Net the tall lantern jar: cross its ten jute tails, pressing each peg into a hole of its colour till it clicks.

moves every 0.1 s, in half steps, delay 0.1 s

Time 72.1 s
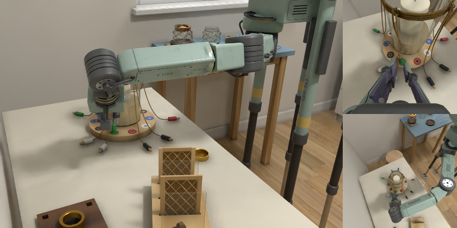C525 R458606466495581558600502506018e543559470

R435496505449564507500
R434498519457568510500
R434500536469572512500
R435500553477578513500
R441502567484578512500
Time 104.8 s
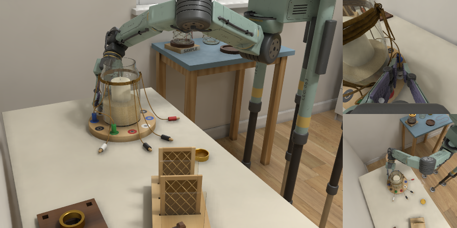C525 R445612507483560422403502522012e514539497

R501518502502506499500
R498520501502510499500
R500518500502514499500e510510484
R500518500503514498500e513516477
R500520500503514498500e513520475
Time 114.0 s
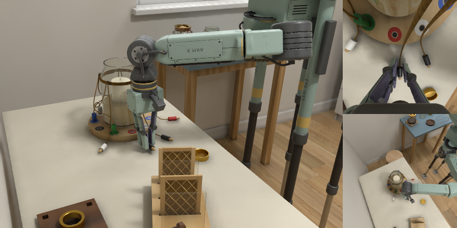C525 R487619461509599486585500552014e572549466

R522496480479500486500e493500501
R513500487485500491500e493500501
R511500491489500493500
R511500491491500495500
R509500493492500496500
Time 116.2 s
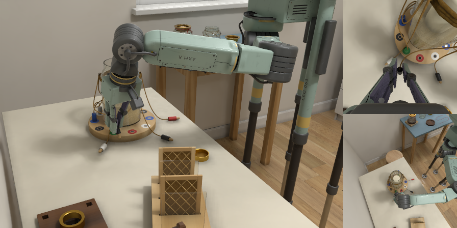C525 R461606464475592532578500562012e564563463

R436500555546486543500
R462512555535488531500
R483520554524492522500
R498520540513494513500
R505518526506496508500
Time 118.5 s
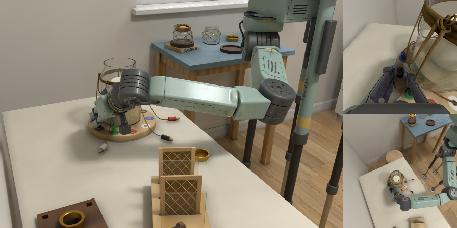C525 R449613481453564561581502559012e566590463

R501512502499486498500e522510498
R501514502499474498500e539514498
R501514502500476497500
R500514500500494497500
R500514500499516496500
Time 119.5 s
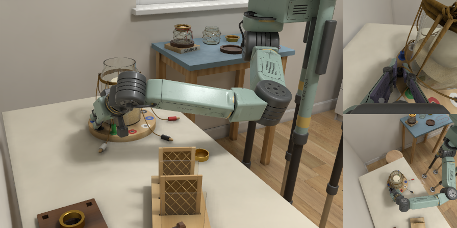C525 R449614481454564561581502559012e563591463

R501512502499474498500
R501512502500484497500
hold
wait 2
R500508500
R500504500499498496510
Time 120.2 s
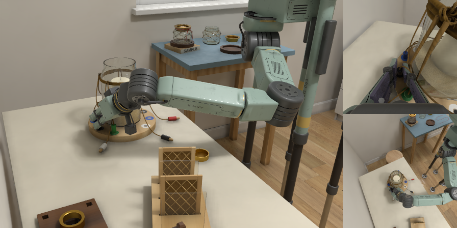C525 R449614482444564554571503570012e571591462

R500504500500498497506
hold
hold
R502498499
R507492492
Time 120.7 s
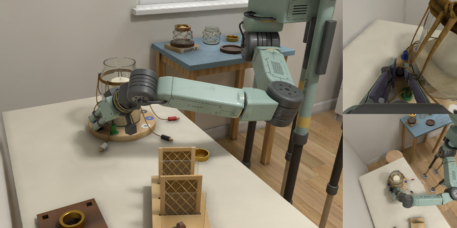C525 R449615482445564553571502571018e571591462

R513486485499500498500
R524480476498500497500
R530478464495500494500
R527480441488500484500
R522482422477500474508
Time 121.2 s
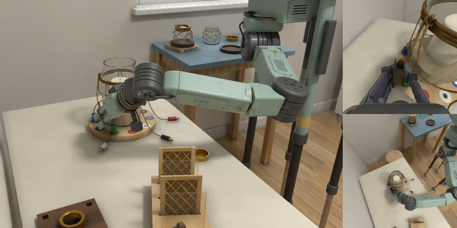C525 R454611475447567551570501571018e574588462

R543480428465500462500
R572480449457496452500
R598486476453492450500
R610498501456488453500e541406514
R609514529462484458500e545424515
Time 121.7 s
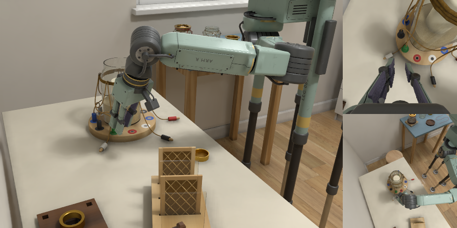C525 R474606463479596519567500574026e576559463

R599524549472480464500
R581530558481480472500
R560532557487482480500
R540528548492486486500
R524520534497492492500
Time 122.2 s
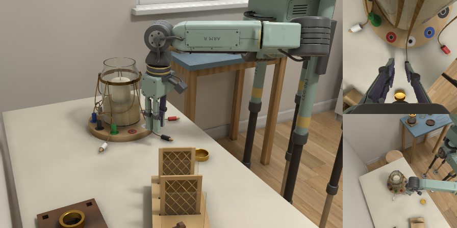C525 R492612474499600500555501584026e583548466

R512510519500496497500
hold
hold
hold
hold
R500514500500502500500
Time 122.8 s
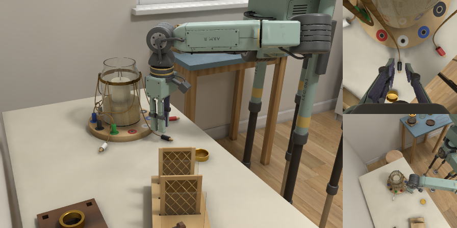C525 R494614478501600500552500585026e583547467

R500526500
R499530498500502500500
R499528498
R500522500
R500514500501500502486
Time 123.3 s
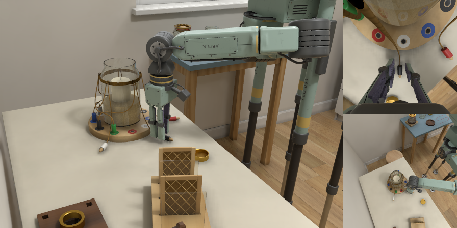C525 R494621477501600500554500584026e583550466

R500506500
R500502500
hold
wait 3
R502496499
R508490494498500497500
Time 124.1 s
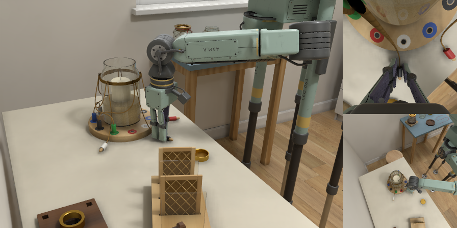C525 R494622477500600500554500584014e583550465

R523488474486500478500
R537490456476500463500
R530492461477502464500
R520494474486500478500
R512496486490500487500e480494503
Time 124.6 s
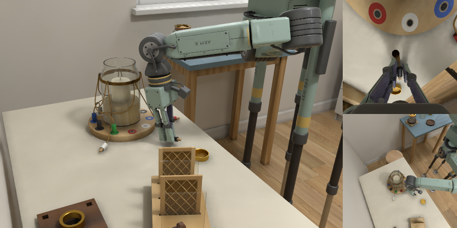C525 R500619471519597488554500584014e577543468

R510500487491500489500
R508502491494500489500
R507500492495500491500
R505500496496500495500
hold
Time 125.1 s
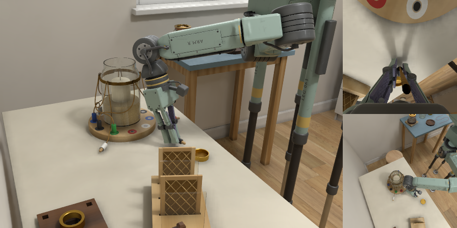C525 R502619468529594482554500584014e572542468

hold
hold
R498494517502502503493
R493486536506502508500
R487476561510502515500
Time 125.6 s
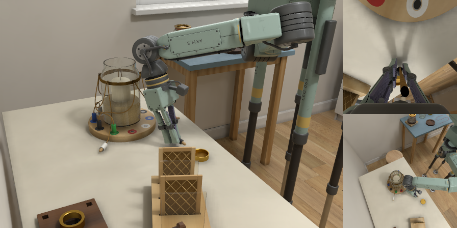C525 R502618470528594482554500584013e573541469

R483472579513504520500e525516493
R478468596517504525500e525542483
R474468604522504528500
R465468608527506535500
R460470602531508539500e529526492
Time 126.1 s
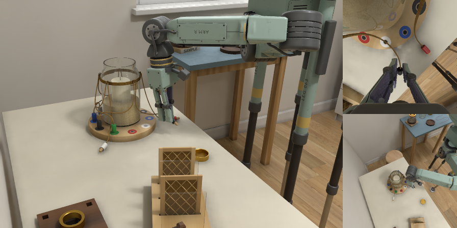C525 R497611493506600495557501582012e579547466

R461478584538506549500e559552487
R467484561543506555500e583590483
R476488537546504558500e594632487
R480492523546504558500e598652499
R479498512541502552500e575650512
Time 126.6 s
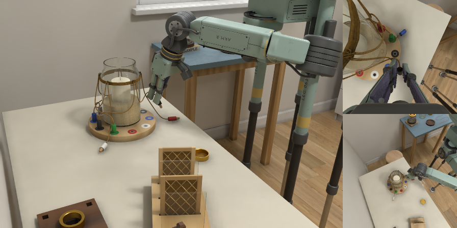C525 R489606509468591525561500579012e593563464

R477504506536502546500e559644520
R476512501530502538500e533622525
R478518497523502530500
R481518495516502520500
R487516493510502513500
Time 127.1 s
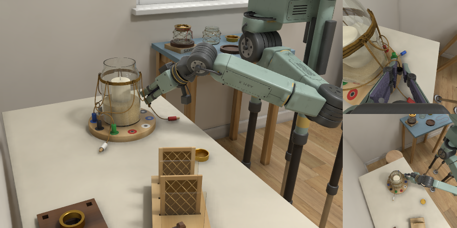C525 R483607511439562549563501578012e606597469

R493510495505500506500
hold
hold
hold
hold
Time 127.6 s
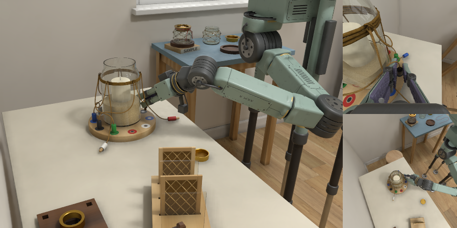C525 R481610510435555552563501578012e607604471

hold
hold
hold
R492504503496500498500
R488506507492500496500
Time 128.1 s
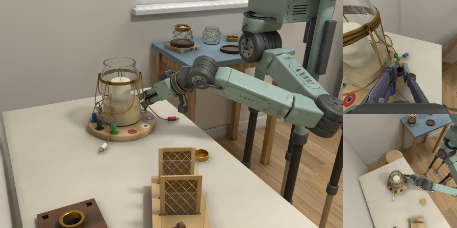C525 R481610510435556552563501578012e606603470

R486508508493500495500
R489510506
R495512504
R502510499
R503512498
